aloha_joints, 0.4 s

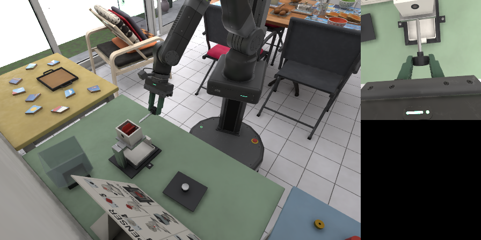R joints 29 38 102 26 18 -34, 469 -260 156, 41 -7 -91, -30 -95 -6, 32. Torso joints 456. Camera 1022 73 724, -66 -27 -70, -36 93 -1
[0.508, 0.663, 1.784, 0.455, 0.315, -0.594, 0.30, 0.456]

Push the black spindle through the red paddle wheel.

[0.498, 0.671, 1.773, 0.459, 0.309, -0.588, 0.21, 0.456]
